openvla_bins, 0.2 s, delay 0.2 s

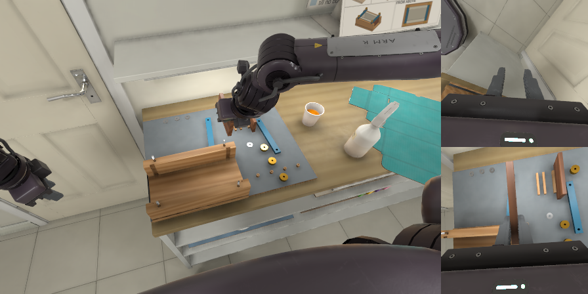R 25 -84 626, -24 11 97, 96 -14 25, 11. L -430 111 549, -5 44 90, -72 -64 28, 32. Base. Head -16 54. Camera 660, 0 -59 -81

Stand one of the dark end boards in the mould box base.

105 143 115 128 128 128 0 128 128 128 128 128 128 73 128 128 128 128 128
